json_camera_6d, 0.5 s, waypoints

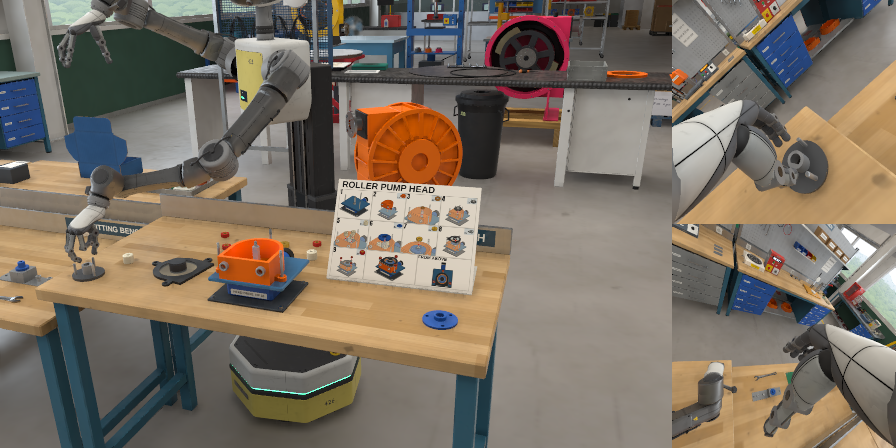R -736 -484 1806, 2 93 36, -84 21 -50, 104, tips 9 -10 133, 25 112 135, 7 113 135, -11 113 131. L -757 90 1832, 2 93 36, 50 -32 81, 44, tips 14 -21 134, 25 -81 136, 7 -81 136, -11 -43 71. Base. Camera 1638, -2 -93 -35
{"right": {"position": [-0.736, -0.484, 1.806], "rotation": [0.540, 0.289, -0.790, -0.841, 0.211, -0.498], "gripper": 0.104, "thumb": [0.009, -0.010, 0.133], "index": [0.025, 0.112, 0.135], "middle": [0.007, 0.113, 0.135], "ring": [-0.011, 0.113, 0.131]}, "left": {"position": [-0.757, 0.090, 1.832], "rotation": [-0.867, -0.161, 0.471, 0.497, -0.318, 0.807], "gripper": 0.044, "thumb": [0.014, -0.021, 0.134], "index": [0.025, -0.081, 0.136], "middle": [0.007, -0.081, 0.136], "ring": [-0.011, -0.043, 0.071]}, "base": [0.000, 0.000, 0.000]}

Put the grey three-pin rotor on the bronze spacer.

{"right": {"position": [-0.736, -0.484, 1.806], "rotation": [0.540, 0.290, -0.790, -0.841, 0.211, -0.498], "gripper": 0.104, "thumb": [0.009, -0.010, 0.133], "index": [0.025, 0.112, 0.135], "middle": [0.007, 0.113, 0.135], "ring": [-0.011, 0.113, 0.131]}, "left": {"position": [-0.757, 0.125, 1.845], "rotation": [-0.867, -0.160, 0.472, 0.498, -0.318, 0.807], "gripper": 0.044, "thumb": [0.014, -0.021, 0.134], "index": [0.025, -0.081, 0.136], "middle": [0.007, -0.081, 0.136], "ring": [-0.011, -0.044, 0.071]}, "base": [0.000, 0.000, 0.000]}
